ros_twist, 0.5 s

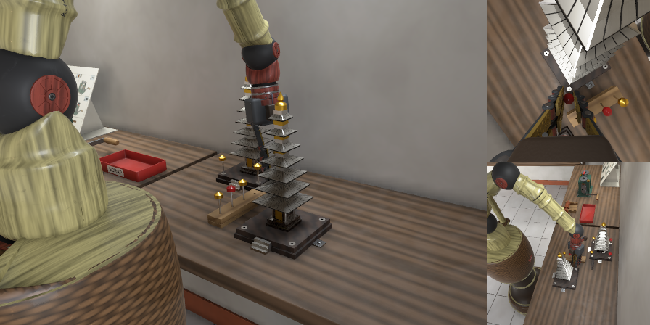R 559 -35 113, -6 -14 -99, -86 51 -2, 20. Base. Camera -257 -604 514, 73 59 -35, 61 -79 -5

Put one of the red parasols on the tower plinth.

twist: {linear: {x: -0.001, y: 0.000, z: -0.014}, angular: {x: 0.00, y: 0.00, z: 0.00}}
gripper: {position: 0.000}
cmd_vel: {linear: {x: 0.000, y: 0.000}, angular: {z: 0.000}}
